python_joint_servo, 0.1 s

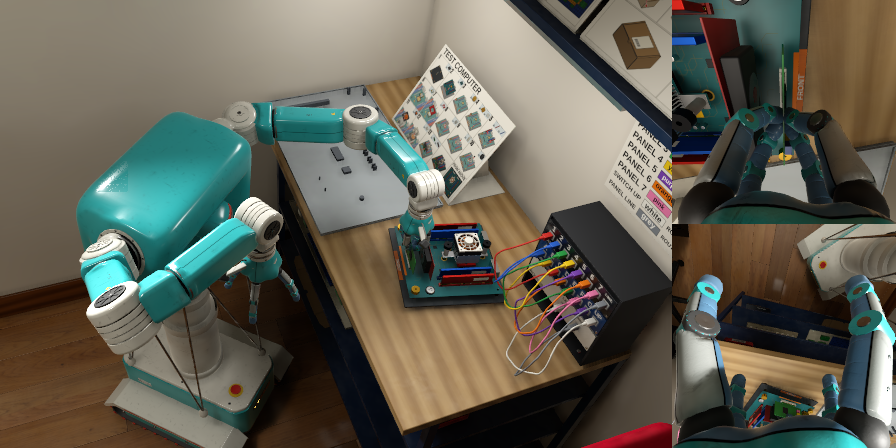R joints 123 66 -81 113 -55 93 150, 367 -176 241, 0 -1 -100, -24 97 -1, 126, tips 0 -73 123, 72 0 123, 0 72 123, -72 0 123. L joints 92 44 -67 67 -88 97 -64, 584 213 95, -1 0 -100, -27 -96 0, 0, tips 0 6 123, 7 0 122, 0 -7 122, -6 0 123. Torso joints 312. Base. Camera 781 -870 1326, -24 63 -73, 91 41 5
right.servo_j([2.155, 1.159, -1.422, 1.978, -0.952, 1.620, 2.610])
right.gripper.move(0.126)
right.move_thumb(0.000, -0.073, 0.123)
right.move_index(0.072, 0.000, 0.123)
right.move_middle(0.000, 0.072, 0.123)
right.move_ring(-0.072, 0.000, 0.123)
left.servo_j([1.599, 0.770, -1.174, 1.168, -1.531, 1.701, -1.113])
left.gripper.move(0.000)
left.move_thumb(0.000, 0.006, 0.123)
left.move_index(0.007, 0.000, 0.122)
left.move_middle(0.000, -0.007, 0.122)
left.move_ring(-0.006, 0.000, 0.123)
torso.move(0.312)
base.move(0.000, 0.000, 0.000)

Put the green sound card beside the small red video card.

right.servo_j([2.155, 1.158, -1.422, 1.977, -0.952, 1.620, 2.610])
left.servo_j([1.595, 0.770, -1.175, 1.169, -1.533, 1.697, -1.114])
left.move_thumb(-0.001, -0.014, 0.110)
left.move_index(-0.015, 0.003, 0.106)
left.move_middle(-0.003, 0.015, 0.106)
left.move_ring(0.017, 0.003, 0.107)
